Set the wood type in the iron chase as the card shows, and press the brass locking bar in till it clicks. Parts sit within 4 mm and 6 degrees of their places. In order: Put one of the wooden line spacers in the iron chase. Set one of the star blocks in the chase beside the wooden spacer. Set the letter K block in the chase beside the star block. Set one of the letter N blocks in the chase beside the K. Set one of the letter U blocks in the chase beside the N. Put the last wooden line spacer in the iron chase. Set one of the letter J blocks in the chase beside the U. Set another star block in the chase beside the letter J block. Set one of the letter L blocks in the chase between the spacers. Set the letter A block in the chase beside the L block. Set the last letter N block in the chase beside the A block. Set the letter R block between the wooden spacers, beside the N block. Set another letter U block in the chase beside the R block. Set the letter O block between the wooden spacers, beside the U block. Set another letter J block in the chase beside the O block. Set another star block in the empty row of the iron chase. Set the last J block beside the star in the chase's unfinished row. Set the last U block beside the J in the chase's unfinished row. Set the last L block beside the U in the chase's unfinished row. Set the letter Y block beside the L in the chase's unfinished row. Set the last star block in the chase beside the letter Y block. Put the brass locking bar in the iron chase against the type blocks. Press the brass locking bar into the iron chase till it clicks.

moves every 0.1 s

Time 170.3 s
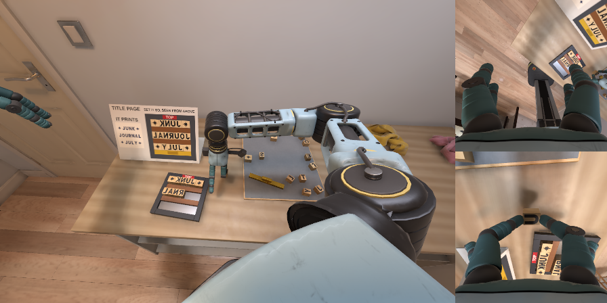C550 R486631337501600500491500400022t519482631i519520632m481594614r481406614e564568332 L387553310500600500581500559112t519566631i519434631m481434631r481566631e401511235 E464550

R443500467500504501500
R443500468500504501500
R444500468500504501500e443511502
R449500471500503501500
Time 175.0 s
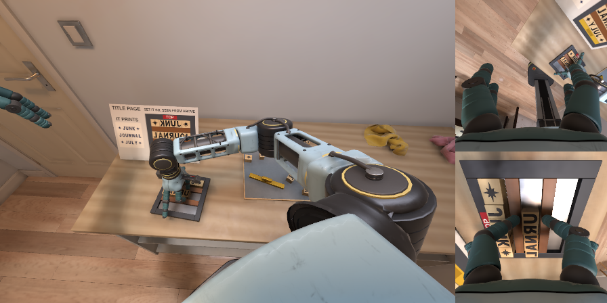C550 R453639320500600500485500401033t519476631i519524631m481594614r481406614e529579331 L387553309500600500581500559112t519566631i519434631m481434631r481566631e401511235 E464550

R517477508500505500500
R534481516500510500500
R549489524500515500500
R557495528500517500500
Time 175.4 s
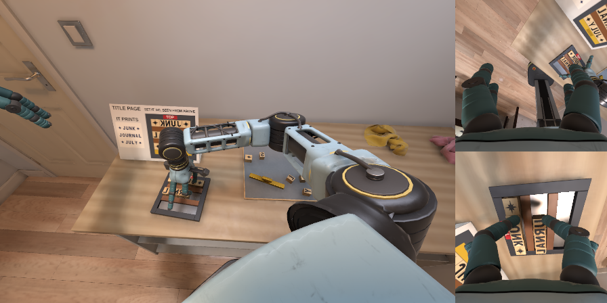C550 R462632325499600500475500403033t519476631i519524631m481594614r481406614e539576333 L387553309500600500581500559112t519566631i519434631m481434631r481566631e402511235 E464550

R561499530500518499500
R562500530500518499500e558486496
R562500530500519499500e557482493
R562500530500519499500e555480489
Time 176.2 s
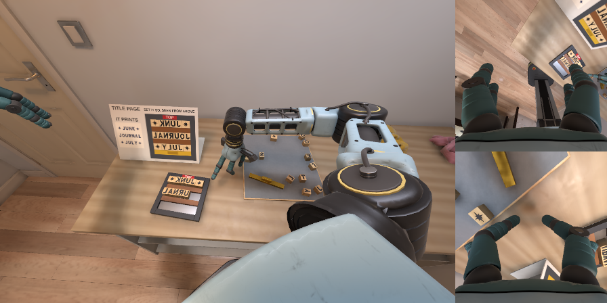C550 R504632346499600500436499423033t519476631i519524631m481594614r481406614e577564326 L387553310500600500581500559112t519566631i519434631m481434631r481566631e401511235 E464550

R561500530500518499500
R561499530500519500500
R561499530500519500500
R561499530501519499500
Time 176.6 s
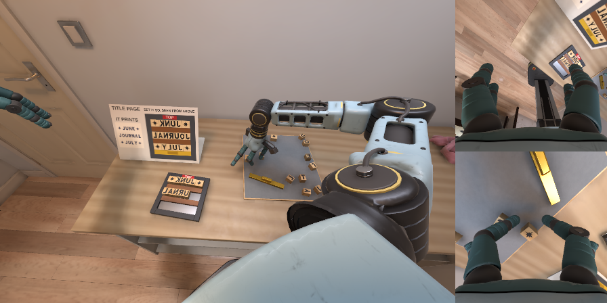C550 R525633357499600499420499439033t519476631i519524631m481594614r481406614e589556319 L387553310500600500581500559112t519566631i519434631m481434631r481566631e401511235 E464550

R561500530501518499500
R561500530500518499500
R561499529500518499500
R561499529500518499500
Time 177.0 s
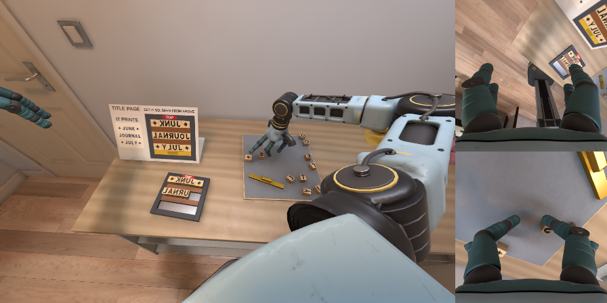C550 R546633368499600499409499458033t519476631i519524631m481594614r481406614e594551314 L387553310500600500581500559112t519566631i519434631m481434631r481566631e401512235 E464550

R561499529501518499500
R561499530501518500500
R561500530501518500500
R560500529501518499500
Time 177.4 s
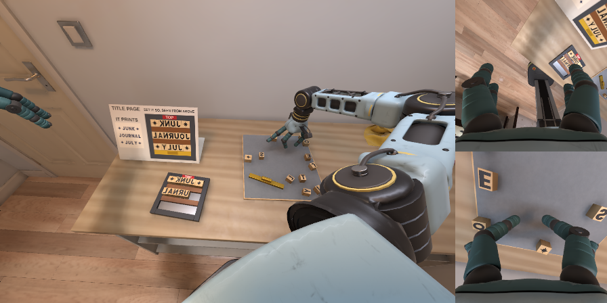C550 R567633379499600499402499479033t519476631i519524631m481594614r481406614e595550313 L386553310500600500581500559112t519566631i519434631m481434631r481566631e401512235 E464550

R556500527501517499500
R550499524501516499500
R539499519501512499500
R528499513501509499500
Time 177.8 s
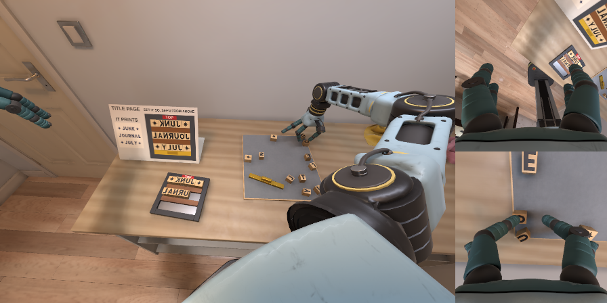C550 R585633388499600499400499498033t519476631i519524631m481594614r481406614e592553315 L386553310500600500581500559112t519566631i519434631m481434631r481566631e401511235 E464550

R515499507
R507499502
hold
hold
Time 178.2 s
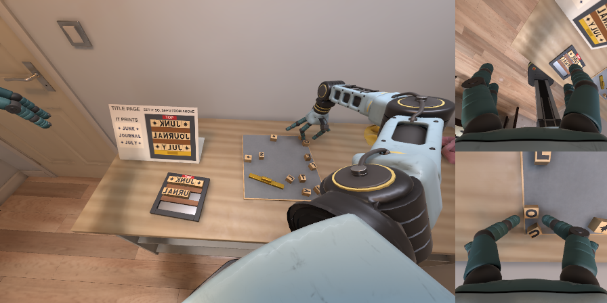C550 R590633390499600500400499502033t519476631i519524631m481594614r481406614e591554316 L386553309500600500581500559112t519566631i519434631m481434631r481566631e401511235 E464550

hold
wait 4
R498498498
hold
hold
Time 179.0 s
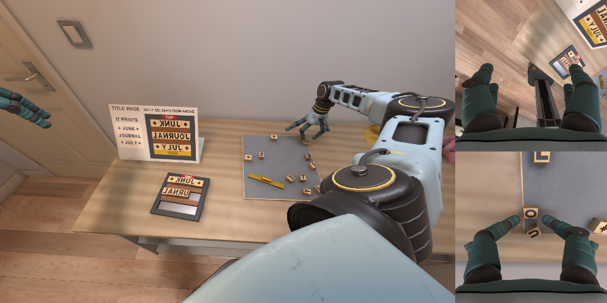C550 R589633390500600500400500502033t519476631i519524631m481594614r481406614e591554316 L386553310500600500581500559112t519566631i519434631m481434631r481566631e401512235 E464550

hold
hold
R500507499500501500500
R500515499
R500518499
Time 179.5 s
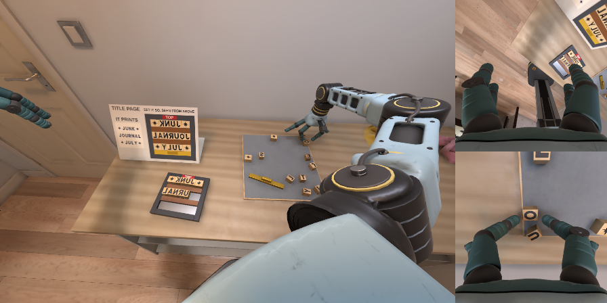C550 R589635390500600500400500503033t519476631i519524631m481594614r481406614e590555317 L386553310500600500581500559112t519566631i519434631m481434631r481566631e401512235 E464550

R500516498
R500510498
hold
hold
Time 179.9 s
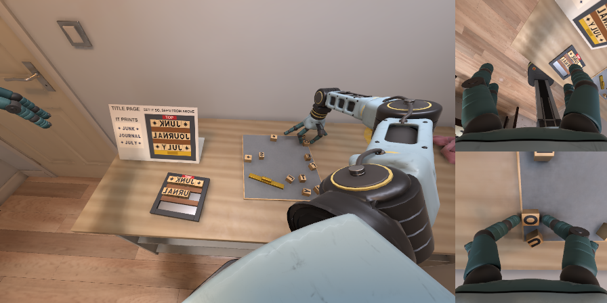C550 R589640390500600500400500503033t519476631i519524631m481594614r481406614e589557318 L386553309500600500581500559112t519566631i519434631m481434631r481566631e401511235 E464550

hold
Rt500506500i500494500
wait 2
Rt500502500
Rt500503500i500496499
Rt500505500i500494499
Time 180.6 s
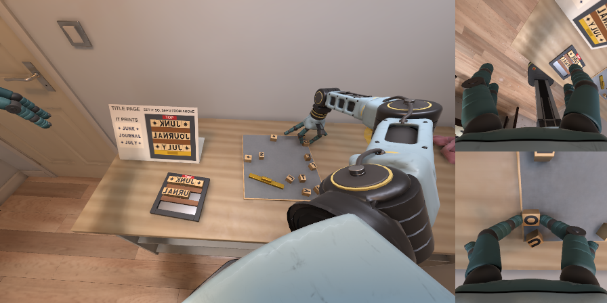C550 R589640390500600500400500503023t519481632i519520632m481594614r481406614e589557318 L386553310500600500581500559112t519566631i519434631m481434631r481566631e401512235 E464550

Rt500506499i500492498
Ri500491497
Rt500506498i500490497
Rt500505497
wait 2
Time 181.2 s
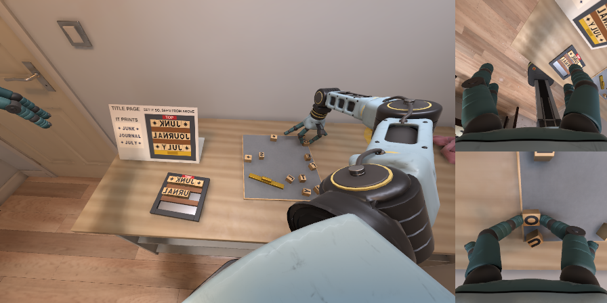C550 R589640390500600500400500503022t519482631i519519632m481594614r481406614e589557318 L386553310500600500581500559112t519566631i519434631m481434631r481566631e401512235 E464550

hold
hold
R500489499
R497480498
R487473492500496500500
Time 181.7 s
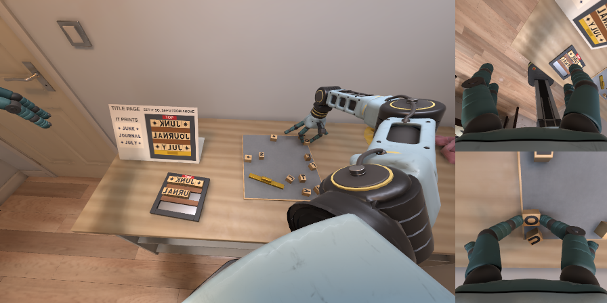C550 R589637389500600500400500503022t519482630i519519632m481594614r481406614e590555317 L386553309500600500581500559112t519566631i519434631m481434631r481566631e401511235 E464550

R473473484500492500500
R459480476500487500500
R449490470500484500500
R443497468499482500500
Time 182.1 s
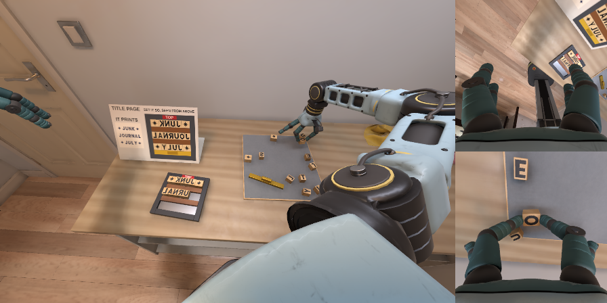C550 R577630383501600501401501490022t519482630i519519632m481594614r481406614e595549312 L386553310500600500581500559112t519566631i519434631m481434631r481566631e401512235 E464550

R440500467499481501500
R439500466499481501500
R440500466499481501500
R440500466499481501500
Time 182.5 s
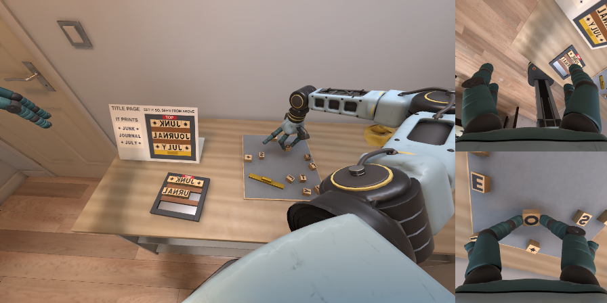C550 R557630372501600500405501468022t519482630i519519632m481594614r481406614e595548311 L386553310500600500581500559112t519566631i519434631m481434631r481566631e401512235 E464550

R440500466499481501500
R440500466500481501500
R440500466500481501500
R440500466500481501500
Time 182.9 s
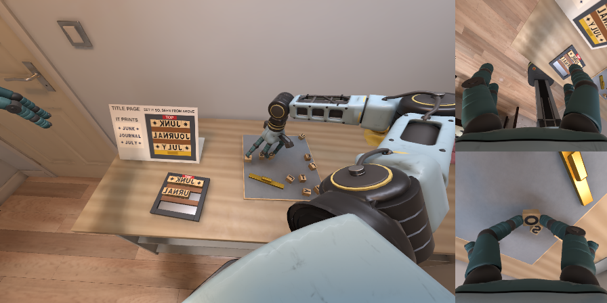C550 R536631361500600500415501448022t519482630i519519632m481594614r481406614e593551315 L387553310500600500581500559112t519566631i519434631m481434631r481566631e401512235 E464550

R440500466499481501500e479520521
R441501467499482500500
R441500468500481500500
R441500467500481500500
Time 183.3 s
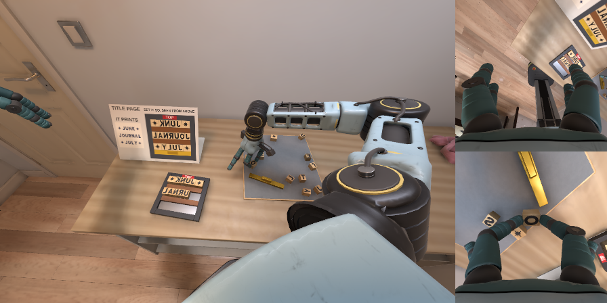C550 R516631350501600500429500430022t519482630i519519632m481594614r481406614e585559322 L387553310500600500581501559112t519566631i519434631m481434631r481566631e401511235 E464550

R441500466500481501500
R441500466500482501500
R441500466500482501500
R441500466500481501500
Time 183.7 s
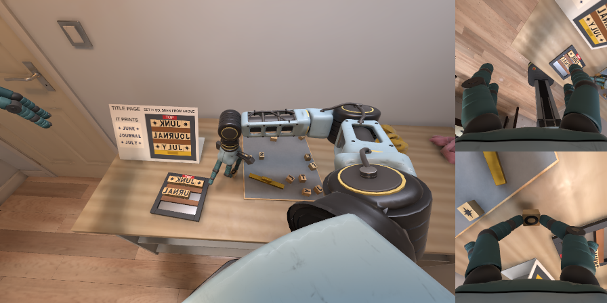C550 R498631340500600500444500417022t519482630i519519632m481594614r481406614e571567329 L387553310500600500581501559112t519566631i519434631m481434631r481566631e401511235 E464550

R441500467500481500500
R441500467500481500500
R441500467500482501500e440513507
R446500469500483501500
